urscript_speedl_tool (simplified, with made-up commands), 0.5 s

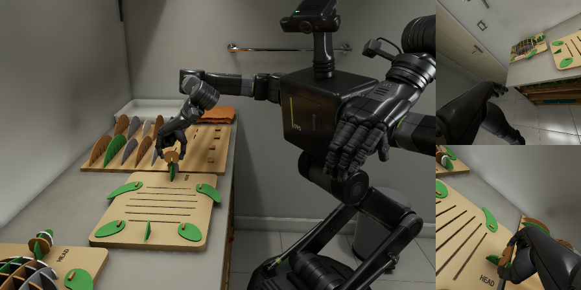R -153 460 1041, -3 100 0, -100 -3 9, 29, tips 15 16 124, 14 74 125, 7 44 65, -10 42 57, -21 41 52. L 231 253 542, 0 100 0, 90 0 43, 96, tips 15 12 123, 21 -106 124, 4 -106 125, -13 -107 122, -28 -104 102. Base. Camera 1362, 0 38 93, 100 1 0

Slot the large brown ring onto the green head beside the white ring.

right: speedl(in_tool([-0.002, 0.004, 0.024, 0.01, -0.02, -0.03]), a=5)
right: rq_move(220)
right: set_thumb([0.000, 0.000, 0.000])
right: set_index([0.000, 0.000, 0.000])
right: set_middle([0.000, 0.000, 0.000])
right: set_ring([0.000, 0.000, 0.000])
right: set_little([0.000, 0.000, 0.000])
left: speedl(in_tool([0.000, 0.000, 0.000, 0.00, 0.00, 0.00]), a=5)
left: rq_move(0)
left: set_thumb([0.000, 0.000, 0.000])
left: set_index([0.000, 0.000, 0.000])
left: set_middle([0.000, 0.000, 0.000])
left: set_ring([0.000, 0.000, 0.000])
left: set_little([0.000, 0.000, 0.000])
set_base([0.000, 0.000, 0.000])
